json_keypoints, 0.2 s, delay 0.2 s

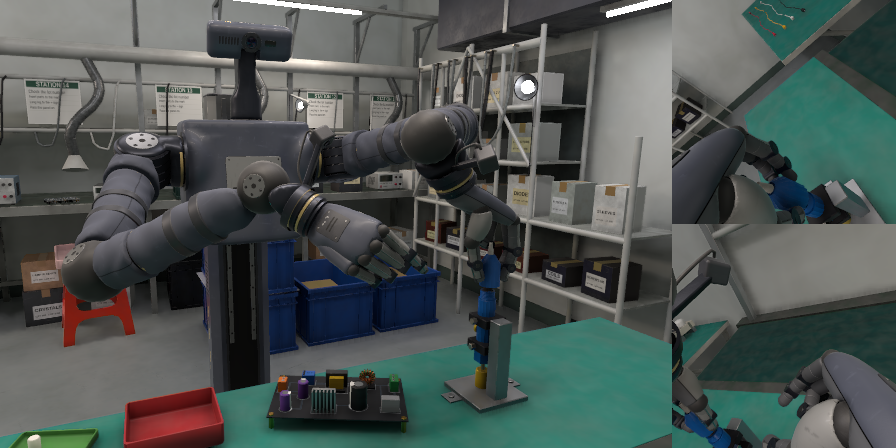R 622 84 220, 0 83 -56, 100 -1 0, 18, tips 15 24 125, 15 70 125, 6 44 74, -10 40 66, -22 39 59. L 620 225 191, 0 0 -100, -4 -100 0, 21, tips 15 -28 125, 24 -64 125, 6 -63 125, -10 -42 56, -22 -41 51. Base. Camera 1148 -252 381, -90 39 -18, 40 92 0
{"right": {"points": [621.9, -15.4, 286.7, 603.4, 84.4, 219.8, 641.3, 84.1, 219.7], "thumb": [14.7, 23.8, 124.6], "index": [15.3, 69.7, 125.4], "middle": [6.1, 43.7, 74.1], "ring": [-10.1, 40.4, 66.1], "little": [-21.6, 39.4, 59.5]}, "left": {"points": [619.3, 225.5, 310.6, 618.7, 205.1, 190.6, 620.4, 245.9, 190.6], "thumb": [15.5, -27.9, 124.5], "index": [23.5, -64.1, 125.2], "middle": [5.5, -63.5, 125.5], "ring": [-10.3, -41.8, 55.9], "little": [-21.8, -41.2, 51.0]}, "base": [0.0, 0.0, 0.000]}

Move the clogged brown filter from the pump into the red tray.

{"right": {"points": [621.3, -15.7, 286.9, 602.8, 84.0, 220.1, 640.8, 83.8, 220.0], "thumb": [14.7, 23.3, 124.8], "index": [15.2, 70.7, 125.4], "middle": [6.0, 43.4, 74.7], "ring": [-10.1, 40.5, 66.2], "little": [-21.4, 39.4, 59.6]}, "left": {"points": [601.7, 249.2, 342.4, 610.8, 227.2, 224.1, 615.1, 252.7, 222.5], "thumb": [16.8, -46.1, 119.3], "index": [22.2, -55.5, 122.6], "middle": [5.5, -55.5, 122.4], "ring": [-10.1, -41.7, 56.4], "little": [-21.4, -41.2, 50.9]}}
